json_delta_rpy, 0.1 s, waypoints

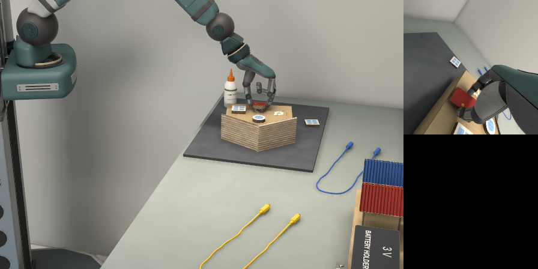R 663 -191 101, -1 -6 -100, 97 -24 0, 19, tips 16 23 125, 15 70 126, 7 44 68. Base. Camera 265 -1900 762, 13 91 -40, 99 -13 1

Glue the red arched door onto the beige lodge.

{"arm": {"position": {"x": -0.2, "y": -2.6, "z": -6.9}, "rotation": {"roll": 0.1, "pitch": 0.0, "yaw": 0.1}, "grip": 0.05, "thumb": {"thumb_x": 0.5, "thumb_y": 4.5, "thumb_z": -0.6}, "index": {"index_x": 0.5, "index_y": -4.7, "index_z": -0.7}, "middle": {"middle_x": 0.0, "middle_y": 0.0, "middle_z": 0.2}}, "base": {"forward": 0.6, "left": 0.0, "turn_left": 0.0}}
